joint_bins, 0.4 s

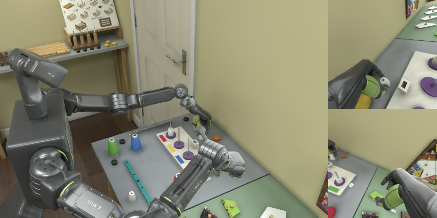R joints 82 52 -68 87 82 -65 31, 595 -237 195, -4 31 -95, 99 13 0, 23, tips 15 20 124, 15 73 125, 7 43 74, -10 40 66, -22 39 59. L joints 63 20 -38 51 63 -67 -6, 673 150 58, -11 -26 -96, -92 40 0, 10, tips 15 -28 124, 15 -63 125, 7 -43 73, -10 -40 65, -22 -39 59. Torso joints 364. Base. Camera 196 -945 978, 22 81 -55, 96 -28 -3

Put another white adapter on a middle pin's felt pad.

128 128 128 128 128 128 128 63 128 128 128 128 128 128 128 128 128 128 128 128 128 128 128 120 154 135 203 135 90 162 0 128 125 127 128 130 127 128 128 126 128 128 126 128 127 126 128 128 128 128
